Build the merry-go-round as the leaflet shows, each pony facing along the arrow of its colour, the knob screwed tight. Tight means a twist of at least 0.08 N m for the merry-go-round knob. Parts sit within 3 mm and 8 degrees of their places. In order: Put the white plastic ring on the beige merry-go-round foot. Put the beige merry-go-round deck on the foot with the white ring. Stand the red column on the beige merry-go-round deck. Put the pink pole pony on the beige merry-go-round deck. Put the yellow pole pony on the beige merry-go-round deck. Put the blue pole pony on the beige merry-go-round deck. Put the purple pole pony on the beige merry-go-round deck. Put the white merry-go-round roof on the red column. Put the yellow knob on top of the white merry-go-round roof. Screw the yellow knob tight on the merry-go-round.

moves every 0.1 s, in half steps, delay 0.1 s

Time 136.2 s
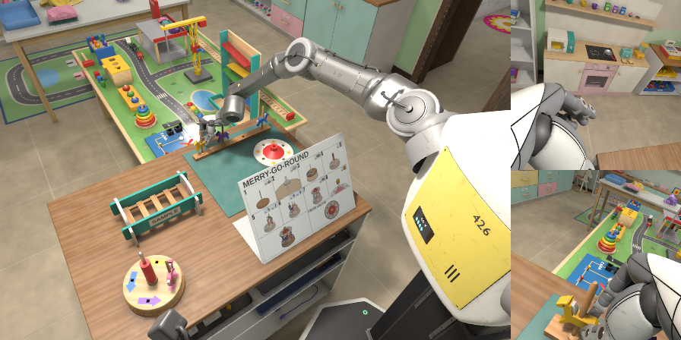C547 R457732499479596483439501579001t516538634i517561636m507549568r489547560e543622471 L466613274476567570578470555104t509510633i525388635m507387635r489387631e550615197

R503434497t501515495
R504422494t501514495
R505406496t501514495
R504394494500500500500t500514495e523428510
R502390489t500514495
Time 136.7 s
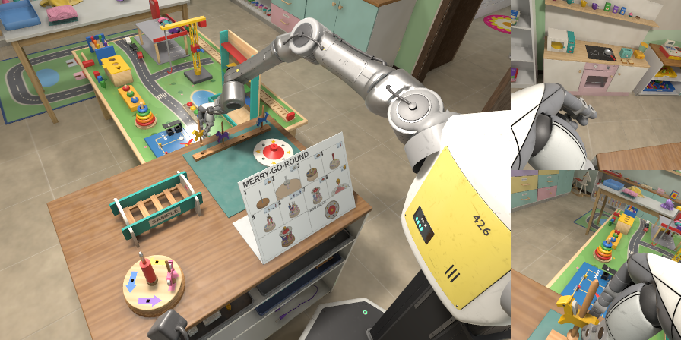C547 R456712500478596483439500579000t516538634i517561636m507549568r489547560e548605474 L466613274476567570578470555104t509510633i525388635m507387635r489387631e550615197

R500392477500502500500t500514495
R496410450499506498500t500514496
R491432420499510498500t500514496
R485464401499514498500t500514496
R482492393499516498500t500514495
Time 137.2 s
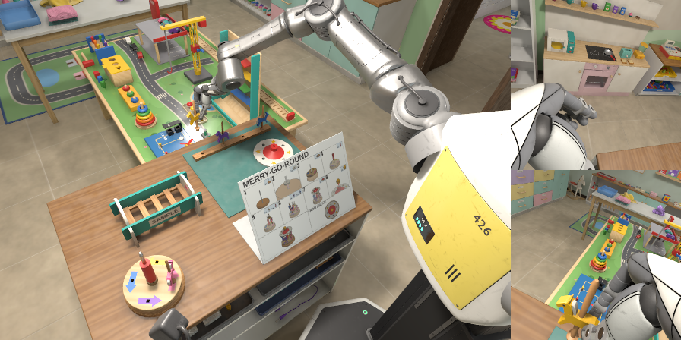C547 R455690487477596485444500583001t516538634i517561636m507549568r489547560e553592474 L466613274476567570578470555104t509510633i525388635m507387635r489387631e550615197

R481506389499514498500t500514495
R483510389500514500500t500514495
R485510388500516500500t500514495
R485512388501516497500t500514495
R485512388501514497500t500514495e424514452
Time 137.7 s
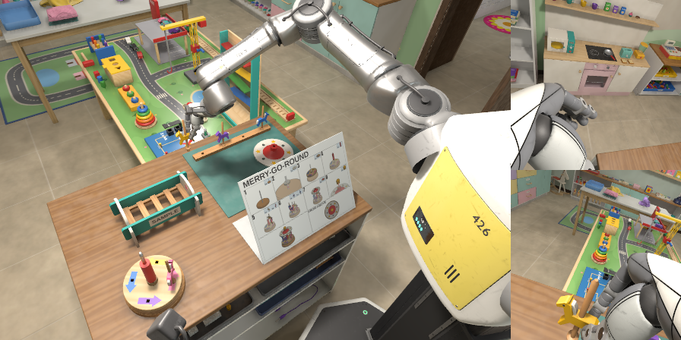C547 R450692459475596488457500590000t517538634i517561636m507549568r489547560e539595468 L466613274476567570578470555104t509510633i525388635m507387635r489387631e550615197

R485512388500514500500t500514496
R483510389500516500500t500514496
R483512389500516500500t500514496
R484512391502514499500t500514495
R484512391502514499500t500514495
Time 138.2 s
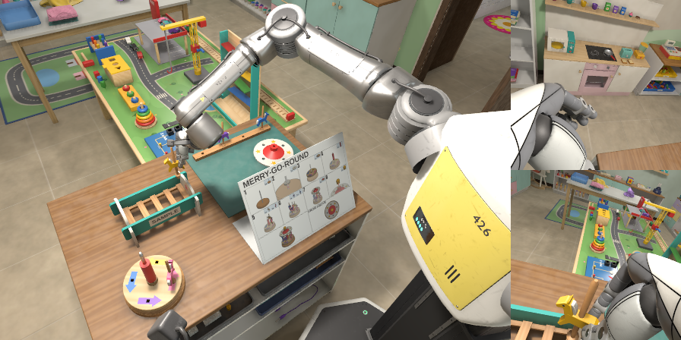C547 R445696429473596491470500595001t516538634i517561636m507549568r489547560e521600453 L466613274476567570578470555104t509510633i525388635m507387635r489387631e550615197

R484512391499516498500t500514495
R485512390499516498500t500514495
R486512392500514500500t500514495e438528406
R484512392500514500500t500514495
R484510392500514500500t500514496
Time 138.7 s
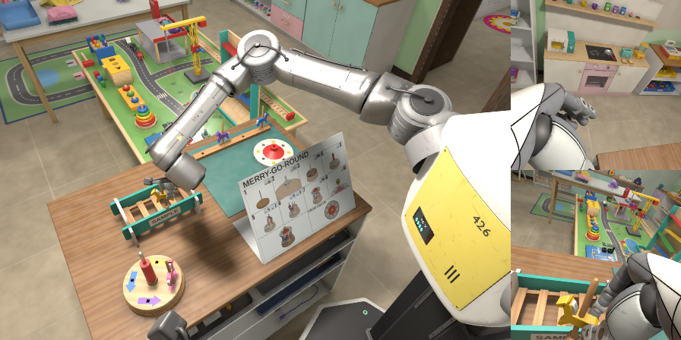C547 R441700400473596496484500599000t517538634i517561636m507549568r489547560e505607430 L466613274476567570578470555104t509510633i525388635m507387635r489387631e550615197

R485510394500514500500t500514496
R485522399501514502500t500514496
R487536404501514502500t500514495
R490556431500510500500t500514495
R496572461498506501500t500514495
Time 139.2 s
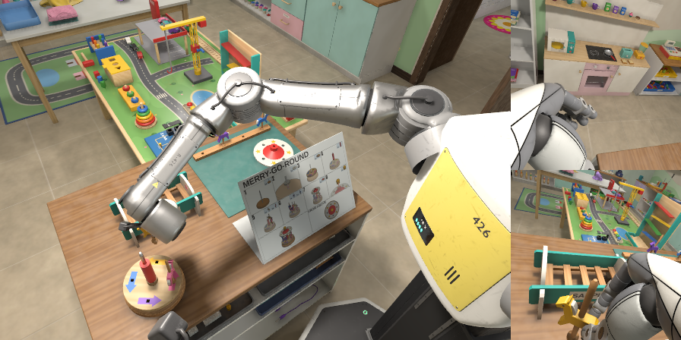C547 R436707373473596500497499600000t516538634i517561636m507549568r489547560e497619404 L466613274476567570578470555104t509510633i525388635m507387635r489387631e550615197

R499570487t499514495
R503552501t499514495
R504528505t499514495
Rt499514495
Rt499514496
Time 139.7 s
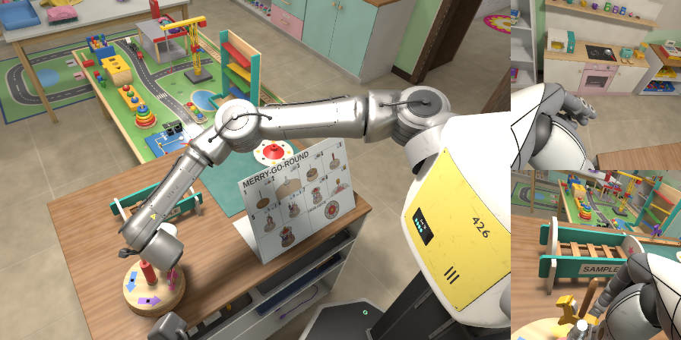C547 R436721369473596500499500600000t517538634i517561636m507549568r489547560e497627399 L466613274476567570578470555104t509510633i525388635m507387635r489387631e550615197

Rt499514496
Rt499514496
Rt499514495
R501500504t499514495
R500500506t499514495
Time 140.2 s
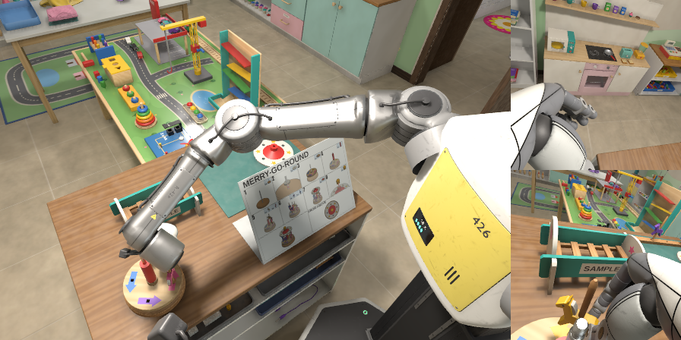C547 R435721369473596499499500600000t516538634i517561636m507549568r489547560e497627399 L466613274476567570578470555104t509510633i525388635m507387635r489387631e550615197

Rt499514495i503485494
Rt499514495
R503498503t499514495
Rt499514495i502486495
Rt499515495
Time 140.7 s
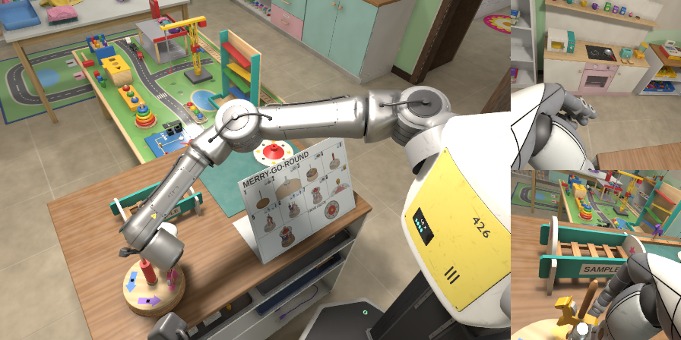C547 R435721370473596499499500600001t516538634i518560635m507548568r489547560e497627399 L466613274476567570578470555104t509510633i525388635m507387635r489387631e550615197

R503498503501504502500t499515495
R505498502501508504500t499514496
R505500502503510503500t499514496
R506500504503510501500t499514496
R506502504501506502500t499515495
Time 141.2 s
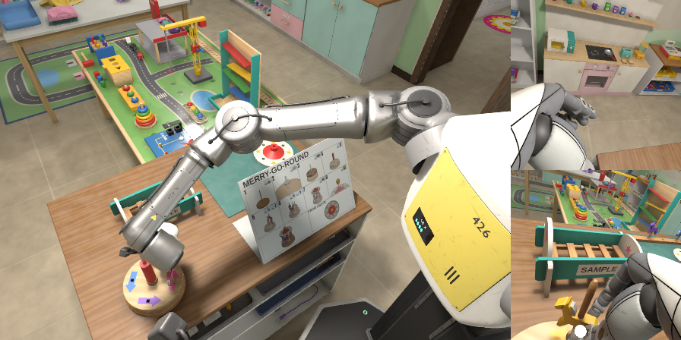C547 R436721371471596503505499600001t516538634i518561636m507548568r489547560e497628398 L466613274476567570578470555104t509510633i525388635m507387635r489387631e550615197

R503502503t499515495
Rt499514495
Rt499514495
Rt499514495
Rt499514495
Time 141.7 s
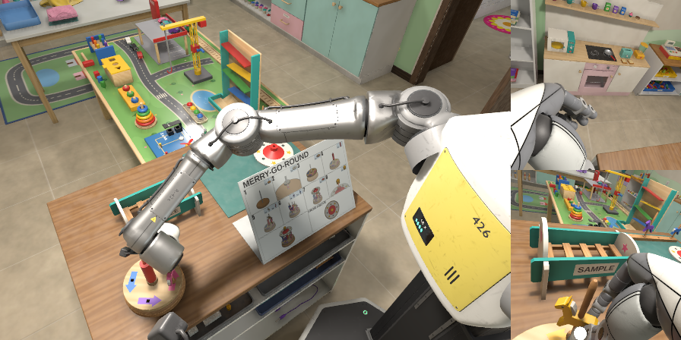C547 R436722371471596503506499600000t517538634i518561636m507548568r489547560e497628398 L466613274476567570578470555104t509510633i525388635m507387635r489387631e550615197

Rt500514495
R503498501t500514495
R503500501t500514495
R501502502t500514496
R501504502t500514496
R503506501t500514496
R503506501t500514495
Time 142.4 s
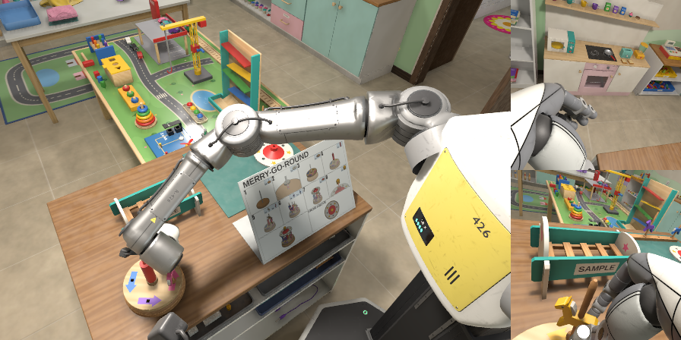C547 R436723371471596503506499600000t516538634i518561636m507548568r489547560e497629397 L466613274476567570578470555104t509510633i525388635m507387635r489387631e550615197

Rt500514495
Rt500514495
Rt500514495
Rt500514495
R503500501t500514495
R503508501t500514496
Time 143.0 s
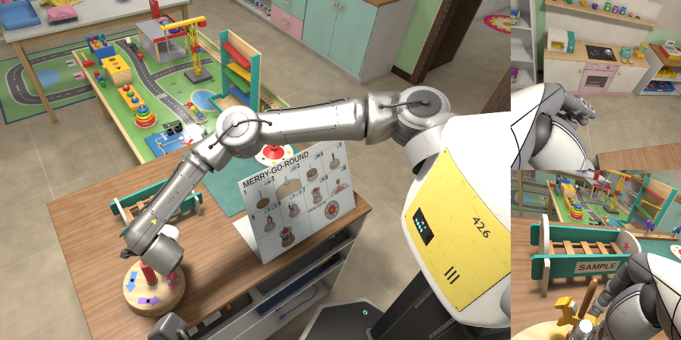C547 R436724371471596503506499600000t517538634i518561636m507548568r489547560e498630397 L466613274476567570578470555104t509510633i525388635m507387635r489387631e550615197

R501512502500498500500t500514496
R497506503500492500500t500514496
R495500504500484500500t500514495
R490498506500476500500t500514495
R486498508500470500500t500514495
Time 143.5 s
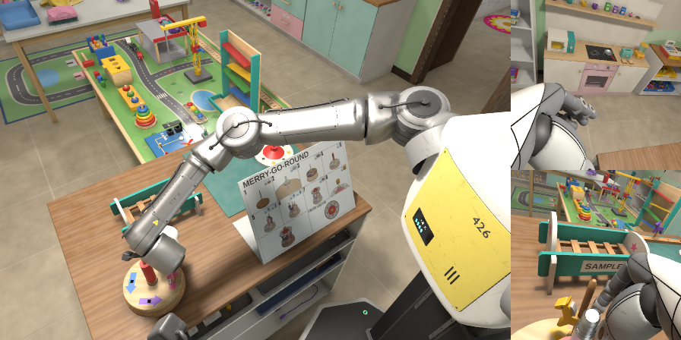C547 R434726371471596500495498600000t517538634i518561636m507548568r489547560e498630398 L466613274476567570578470555104t509510633i525388635m507387635r489387631e550615197

R485498506500468500500t500514495
R484498504498466501500t500514495
R482496503498466501500t500514496
R482496503500466500500t500514496
R483498500500466500500t500514496
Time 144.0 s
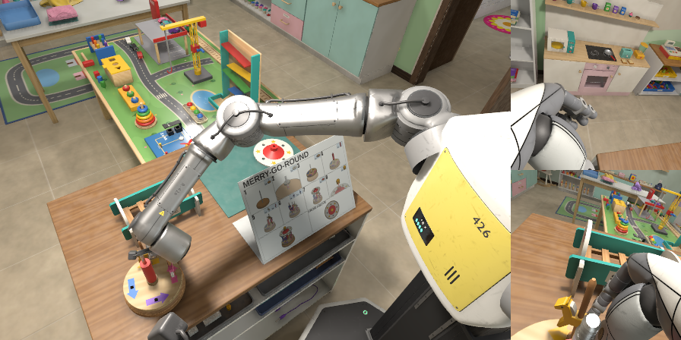C547 R429726372473596491464499593000t516538634i518561636m507548568r489547560e498626404 L466613274476567570578470555104t509510633i525388635m507387635r489387631e550615197

R485498499499468503500t500514495
R484498498499468503500t500514495
R483498496500466500500t501514495
R484498498500466500500t501514495
R485498495498466501500t501514495
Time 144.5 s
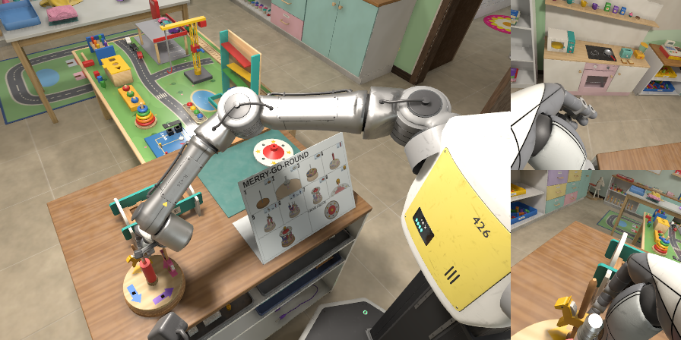C547 R423726370477596482434498575000t517538634i518561636m507548568r489547560e498624409 L466613274476567570578470555104t509510633i525388635m507387635r489387631e550615197

R486498492498468501500t501514496
R486496492498468501500t501514496
R486496492498466501500t501514496
R486498491498466501500t501514495
R488498490498466501500t501514495
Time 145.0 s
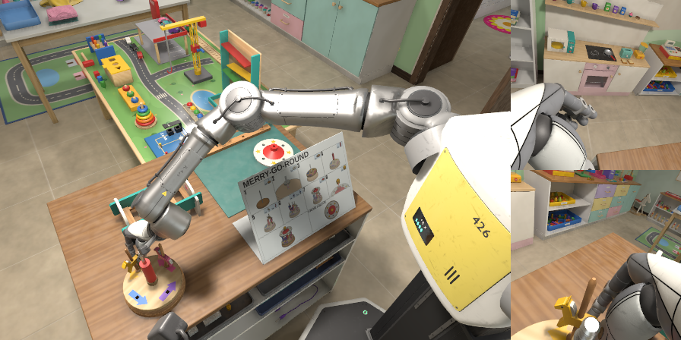C547 R419726367484596476416499554000t517538634i518561636m507548568r489547560e499624413 L466613274476567570578470555104t509510633i525388635m507387635r489387631e550615197

R489498487498466501500t501514495
R489498487498468501500t501514495
R491498487498468501500t501514496
R492498486500466500500t501514496
R494498485500466500500t501514496
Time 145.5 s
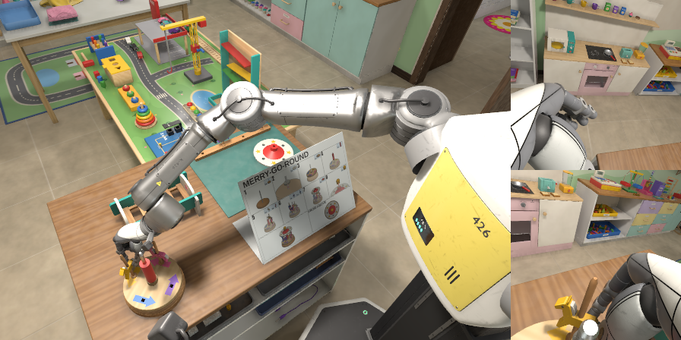C547 R416726363493596472402500522000t517538634i518561636m507548568r489547560e500625414 L466613274476567570578470555104t509510633i525388635m507387635r489387631e550615197

R494498485498468501500t501514495
R494498485497472503500t501514495
R498498488497478503500t501514495
R500498494498486501500t501509498i501491497
R502496499498494501500t500502500i500499500
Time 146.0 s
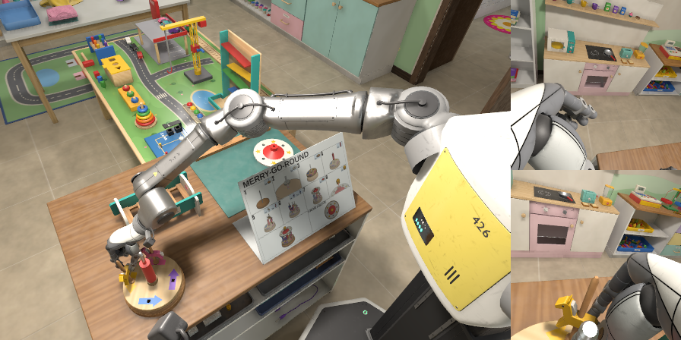C547 R415726360499596471400499501001t516537634i518561636m507548568r489547560e502632416 L466613274476567570578470555104t509510633i525388635m507387635r489387631e550615197

R504496499t500499500i500501500
hold
Ri500501500
Rt500500499i500502500
Rt500497500i500504500
Rt499493500i499509500m500500502r500498504
